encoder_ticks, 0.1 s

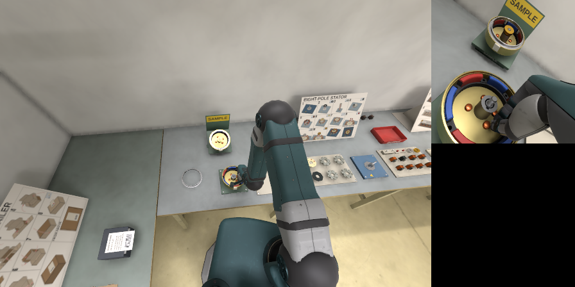R joints -21 64 127 -47 9, 431 161 854, -4 9 -100, 97 23 -2, 0, tips 15 39 124, 17 51 125, 6 43 71. Torso joints 817. Base. Head 14 55. Camera 10 190 1758, 56 14 -82, 24 -97 0
1814,2775,3494,1509,2153,0,15,39,124,17,51,125,6,43,71,817,0,0,2048,2207,2673

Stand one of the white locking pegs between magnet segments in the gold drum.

1816,2761,3501,1516,2156,0,15,33,124,16,58,126,6,43,71,817,0,0,2048,2206,2673
